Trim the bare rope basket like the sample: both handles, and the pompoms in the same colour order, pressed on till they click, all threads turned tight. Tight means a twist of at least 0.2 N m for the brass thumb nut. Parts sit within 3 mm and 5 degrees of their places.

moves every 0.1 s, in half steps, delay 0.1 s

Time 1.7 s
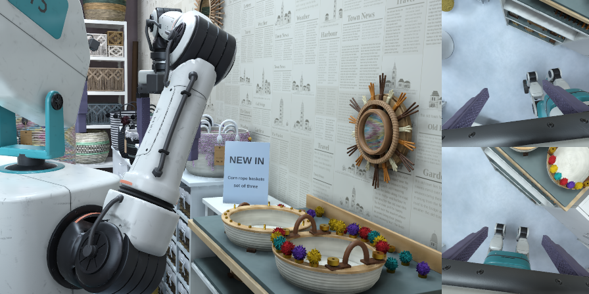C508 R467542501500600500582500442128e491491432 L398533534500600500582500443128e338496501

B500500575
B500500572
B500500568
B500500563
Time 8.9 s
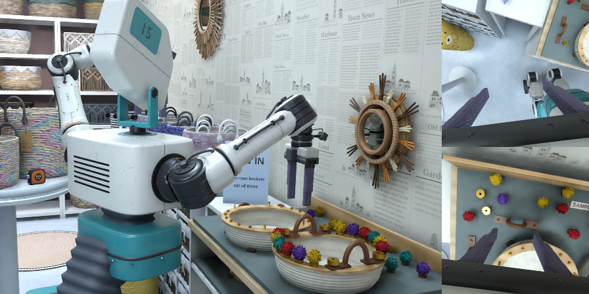C508 R564598616499600500535500406083e546524543 L440533655500600500570500429128e374496634

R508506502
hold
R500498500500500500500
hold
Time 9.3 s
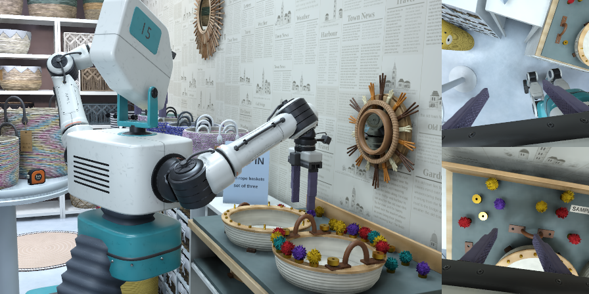C508 R565598616500600500535500406083e546524544 L440533655500600500570500429128e375496634

hold
R505492476
R513486451
R516496441
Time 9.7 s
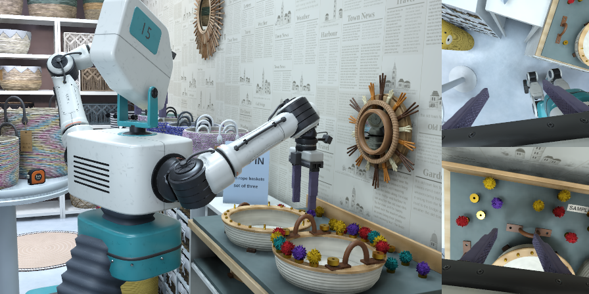C508 R567597611500600500535500406083e547522538 L440533656500600500570500429128e375495634

R515512447e524508447
R508512470e518514469
R503504490
hold
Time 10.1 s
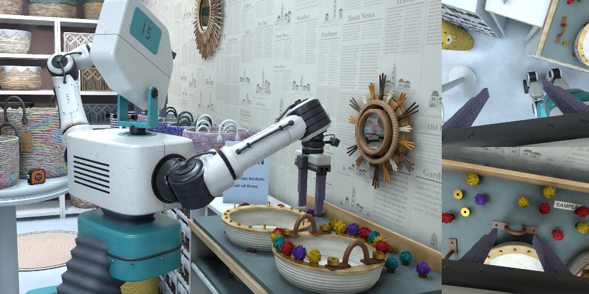C508 R569599603500600500535500406083e551524531 L440533655500600500570500429128e375496634

hold
R500520500
R500538500
R500544500
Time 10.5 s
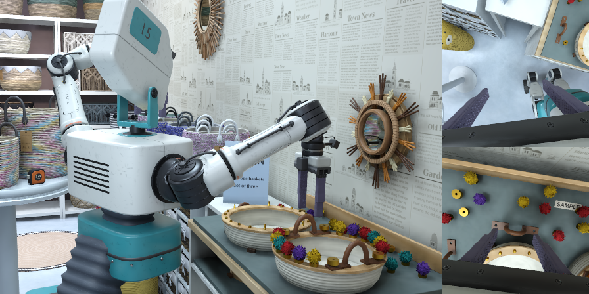C508 R569603603500600500535500406083e552525531 L440533655500600500570500429128e375496634

R500542500
R500536500
R500530500
R499520502e507518499
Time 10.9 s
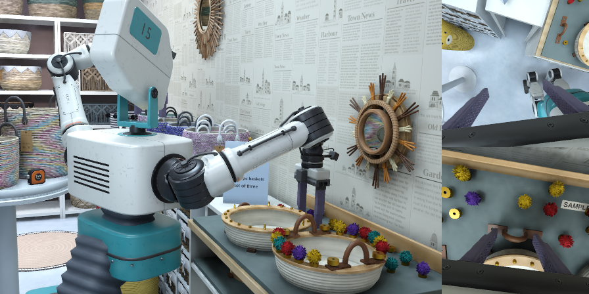C508 R569611603500600500535500406083e553529531 L440533655500600500570500429128e375496634

R500512500e508518497
R500506500
hold
hold
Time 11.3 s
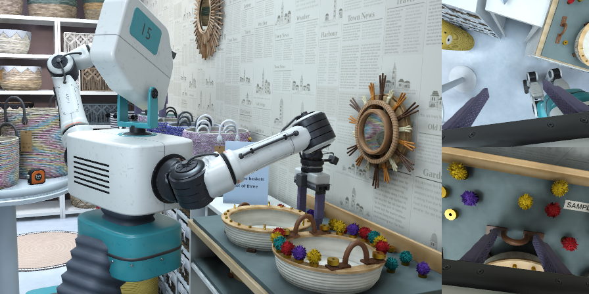C508 R569613604500600500535500406083e554531531 L440533655500600500570500429128e375496634

hold
R500500500500500500460
R500500500500500500460
R500500500500500500460
R500500500500500500460
R500500500500500500490
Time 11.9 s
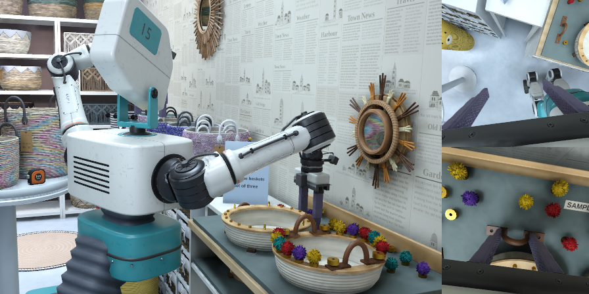C508 R569613604500600500535500406065e554531531 L440533655500600500570500429128e375496634

R500500500500500500490
R500482500500500500490
R499450497
R496416494500504500500
R492394485500510500500
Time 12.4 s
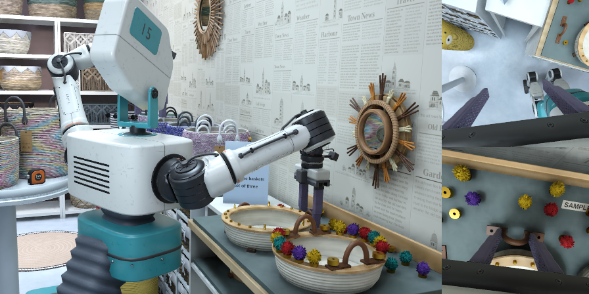C508 R569605603500600500535500406065e553527530 L440533656500600500570500429128e375496634

R485386472500528500500e480446472
R476388459499556502500e475442461
R465406445499576502500e475446446
R458432431499584502500e478456431
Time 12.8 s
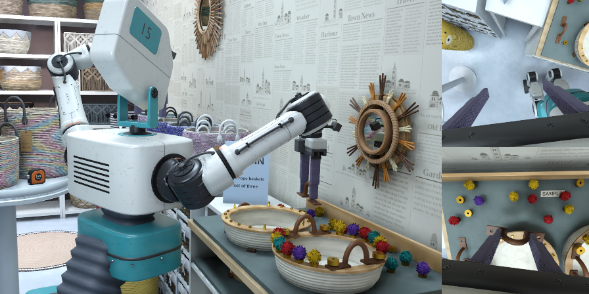C508 R564580596500600501504501400065e548515520 L440533655500600500570500429128e375496634

R456458423499588502500e481466421
R452482416499590502500e490490415
R447504412497590501500e499512411
R446524409499588502500e506532410
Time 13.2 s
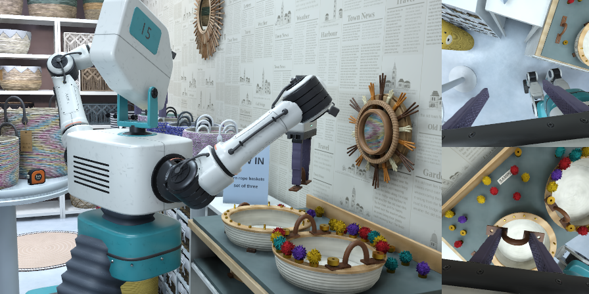C508 R554573578501600501440501420065e545512501 L440533655500600500570500429128e375496634

R450542415499578502500e515548416
R459556429499562502500e513552433
R472558453499542502500e513548455
R488552479e515538483
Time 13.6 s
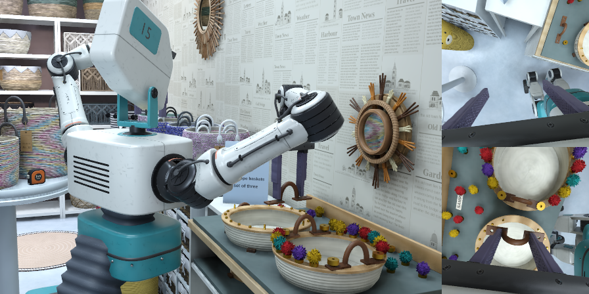C508 R544582561501600501408501462065e548523485 L440533655500600500570500429128e375496634

R497536496
R499516502499500502500
hold
hold
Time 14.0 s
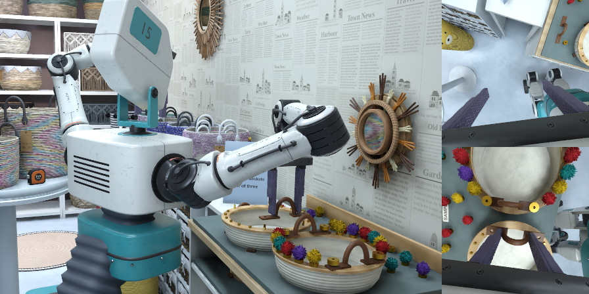C508 R543589560500600500406500466065e550525485 L440533655500600500570500429128e375495634

hold
R501510503
R500522504
R501522503
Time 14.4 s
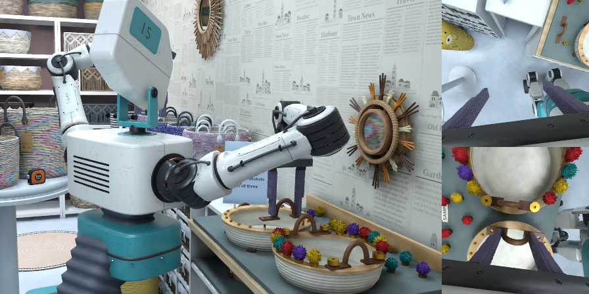C508 R543591560500600500406500466065e550526486 L440533655500600500570500429128e375495634

R500516500
R500512500
R500508500
R500504500
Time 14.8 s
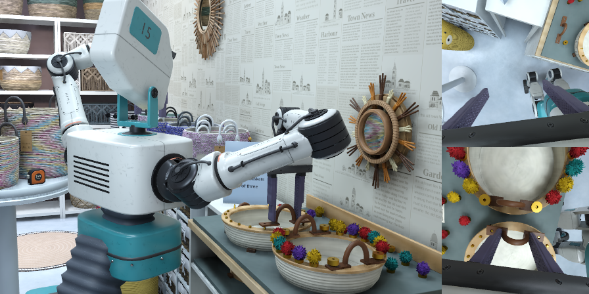C508 R543594560500600500406500466065e551527486 L440533655500600500570500429128e375495634

hold
hold
R500506500
R500510500
R500510500
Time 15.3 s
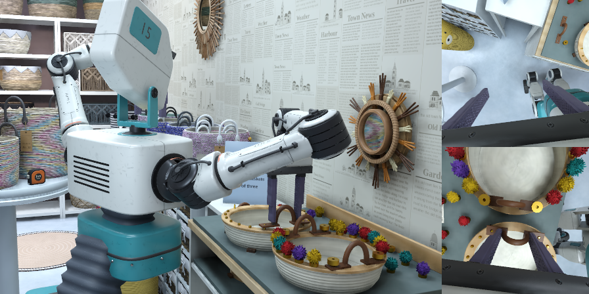C508 R543595560500600500406500466065e551528486 L440533655500600500570500429128e375495634

R500508500
hold
R500502500
hold
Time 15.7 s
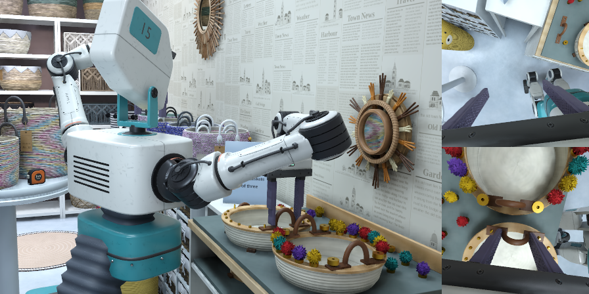C508 R543596561500600500406500466065e551528486 L440533655500600500570500429128e375495634

hold
R500502500500500500515
hold
hold
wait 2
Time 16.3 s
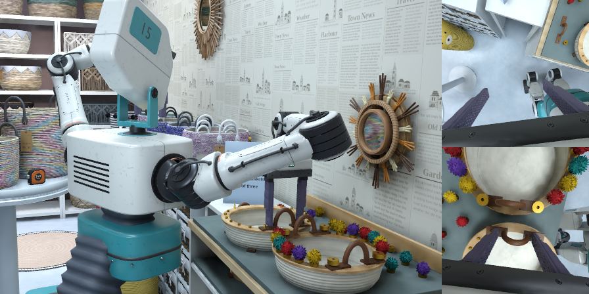C508 R543596560500600500406500466080e551528486 L440533655500600500570500429128e375495634

hold
R499482506
R496454518
R487442545
R475450583500498500500e490440584
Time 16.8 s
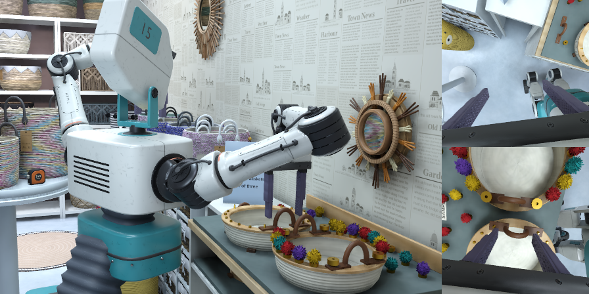C508 R542588565500600500406500466080e550523491 L440533655500600500570500429128e375495634

R467472609e488442612
R464494618500498500500e488460621
R465510621500496500500e486478624
R465520621e482492623
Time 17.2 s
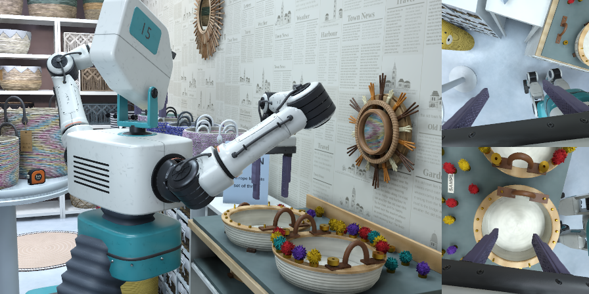C508 R534585591500600499407500463080e547513518 L440533655500600500570500429128e375495634

R463528620503496499500e478506618
R464532618e471516613
R467536617502496501500e465524612
R467540617
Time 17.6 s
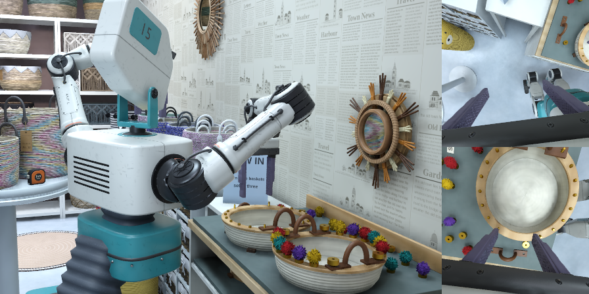C508 R526592617500600499408499461080e540516544 L440533655500600500570500429128e375496634

R471538604503498499500
R479530579
R488518548
R497508519
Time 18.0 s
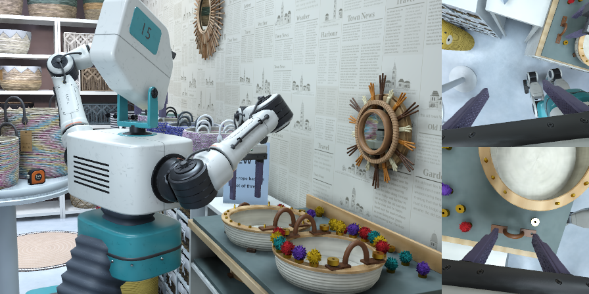C508 R521598634500600499408499460080e532524561 L440533656500600500570500429128e375496634

hold
hold
R502500501
hold
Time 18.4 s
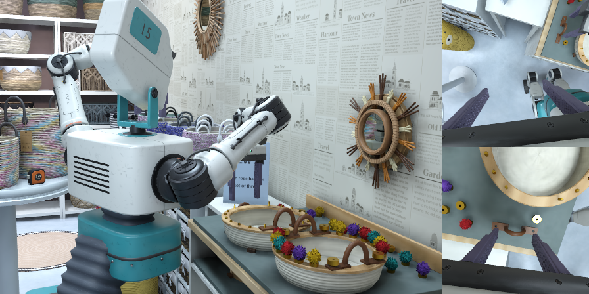C508 R521599635500600500408500460080e532524561 L440533655500600500570500429128e375496634

hold
R500520500500498500504
R499538502
R500546504
R498544504
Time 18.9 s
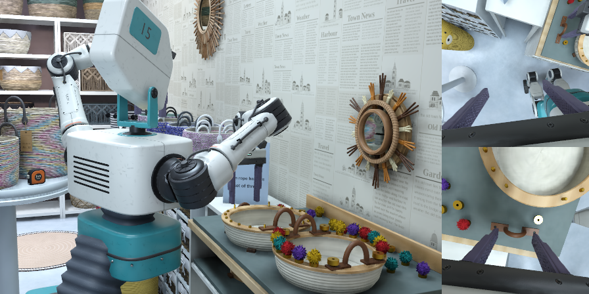C508 R521604635500600500409500459084e533527562 L440533655500600500570500429128e375496634

R499536502
R500530500
R500520500
R500512500
